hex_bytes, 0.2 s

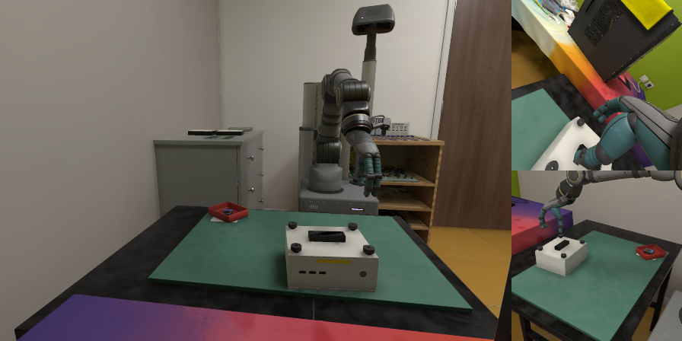R 227 150 548, 0 100 0, -10 0 -100, 60, tips 13 3 104, 20 76 105, 5 76 105. Base. Camera 1010, 0 21 98, 100 0 0

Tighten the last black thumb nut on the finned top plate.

8047FC808800800800428800800800800800800800800800800800800
